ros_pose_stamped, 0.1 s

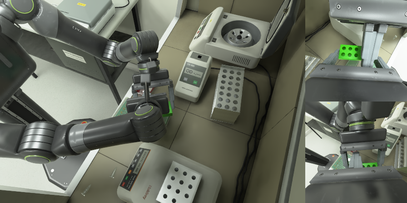R 558 188 211, -43 63 -64, 83 56 0, 0. L 591 176 169, 39 -57 -72, -83 -56 0, 100. Camera 772 -93 782, -28 41 -87, 89 44 -9
right_pose: {position: {x: 0.5583, y: 0.1877, z: 0.2114}, orientation: {x: -0.423, y: -0.801, z: -0.198, w: 0.373}}
right_gripper: {position: 0.0000}
left_pose: {position: {x: 0.5911, y: 0.1760, z: 0.1688}, orientation: {x: 0.819, y: -0.436, z: 0.330, w: 0.175}}
left_gripper: {position: 0.0999}

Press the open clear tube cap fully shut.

right_pose: {position: {x: 0.5622, y: 0.1808, z: 0.2133}, orientation: {x: -0.423, y: -0.801, z: -0.198, w: 0.373}}
right_gripper: {position: 0.0004}
left_pose: {position: {x: 0.5909, y: 0.1761, z: 0.1690}, orientation: {x: 0.818, y: -0.437, z: 0.330, w: 0.175}}
left_gripper: {position: 0.0903}
